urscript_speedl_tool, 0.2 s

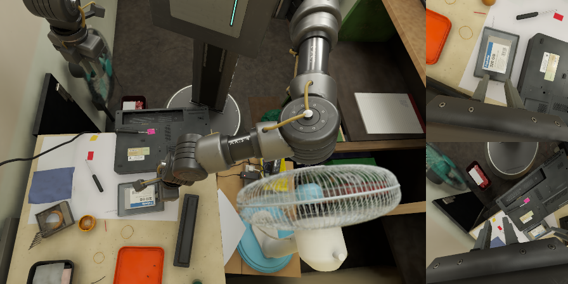R -276 542 419, 0 100 0, 95 0 -32, 25. L -97 729 132, -35 94 -5, -14 0 99, 34. Base. Camera 1529, 9 92 37, 99 -10 0

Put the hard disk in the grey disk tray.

speedl(in_tool([0.000, 0.000, 0.000, 0.00, 0.00, 0.00]), a=5) # right
rq_move(198) # right
speedl(in_tool([-0.018, 0.053, -0.105, 0.00, 0.00, 0.00]), a=5) # left
rq_move(176) # left
set_base([0.000, 0.000, 0.00])
